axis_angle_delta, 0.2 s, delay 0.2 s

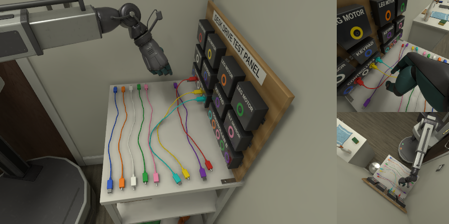R 701 363 203, 32 47 -82, 50 -82 -28, 9, tips 15 28 122, 15 68 123, 6 36 85, -8 31 78, -18 32 69. Base. Camera 778 -288 644, -8 69 -72, 99 13 2

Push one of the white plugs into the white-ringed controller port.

position: -3.7 -0.9 2.7; rotation: -0.74 0.17 0.65 17.5; gripper: 0.9; thumb: 0.0 0.0 0.0; index: 0.0 0.0 0.0; middle: 0.0 0.0 0.2; ring: 0.0 0.0 0.0; little: 0.0 0.0 0.1
base: 0.0 0.0 0.0
